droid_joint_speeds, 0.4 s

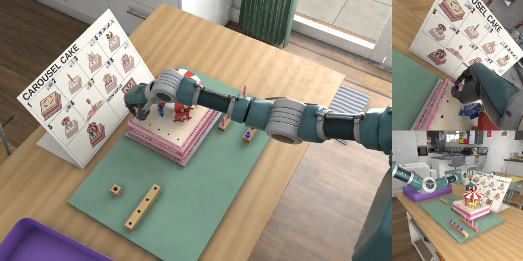R joints 53 5 -23 46 11 -57 15, 772 -112 114, 4 -1 -100, 100 0 4, 3, tips 15 34 124, 15 61 125, 7 44 66, -10 42 59, -22 40 54. Torso joints 785. Base. Camera 225 450 1143, 29 -48 -82, -86 -52 0

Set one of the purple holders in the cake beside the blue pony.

[0.00, -0.01, 0.00, -0.04, 0.00, 0.04, 0.00, 1.00, 0.000, 0.000, 0.000, 0.000, 0.000, 0.000, 0.000, 0.000, 0.000, 0.000, 0.000, 0.000, 0.000, 0.000, 0.000, 0.000, 0.000, 0.000, 0.000]
